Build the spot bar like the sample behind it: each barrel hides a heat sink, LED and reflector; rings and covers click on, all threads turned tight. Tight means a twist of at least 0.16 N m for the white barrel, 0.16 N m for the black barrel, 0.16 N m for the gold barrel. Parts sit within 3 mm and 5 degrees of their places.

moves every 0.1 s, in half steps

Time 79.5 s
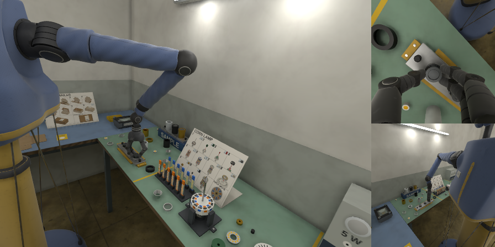C521 R434671529500600500402500519029t500473676i515525678m485524678e500511480

R497502497
hold
hold
R499498498
hold
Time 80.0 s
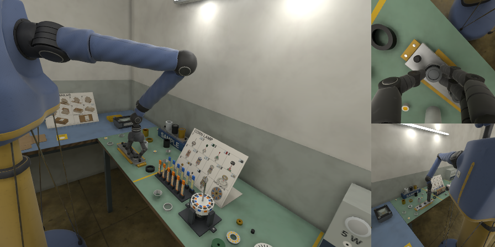C521 R434672529500600500402500519029t500473676i515525678m485524677e500511480

hold
Rt500505499i500495499m500496499
Rt500501500i500499500m500499500
Rt500499500i500502500m500502500
Rt500497500i500503500m500503500
Rt500496500i500504500m500504500
hold
Ri500504500m500504500
Rt500499500
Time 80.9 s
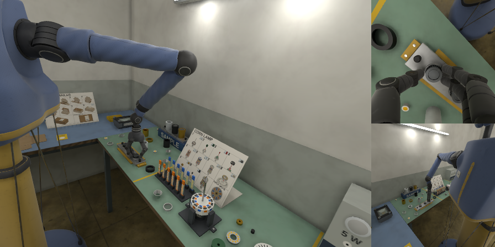C521 R434672529500600500402500519041t500468676i515531678m485531678e500511481

hold
Rt500499500m500501500
Rm500501500
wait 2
R499484498
R499470498
R497464497
R496468498
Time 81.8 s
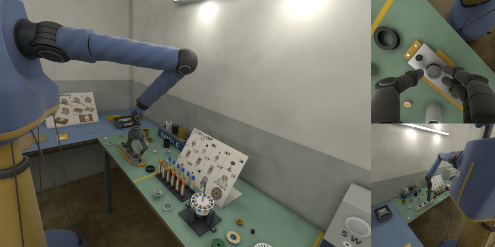C521 R434667529500600500402500519043t500467676i515532678m485532678e501509478

R497482500
hold
R499498498
hold
Ri500501500
